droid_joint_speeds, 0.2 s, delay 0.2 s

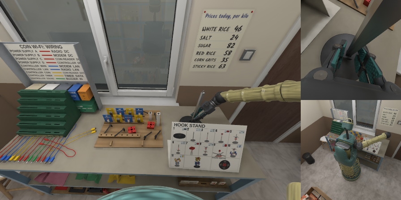R joints 116 48 26 88 -14 -55 -115, 741 -352 110, -13 64 -76, 98 21 1, 32. Torso joints 658. Base. Camera 136 0 772, 77 1 -63, 1 -100 0

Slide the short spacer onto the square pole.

[0.07, 0.02, -0.02, -0.01, -0.01, -0.06, 0.02, 0.72, 0.001, 0.000, 0.000, 0.00]
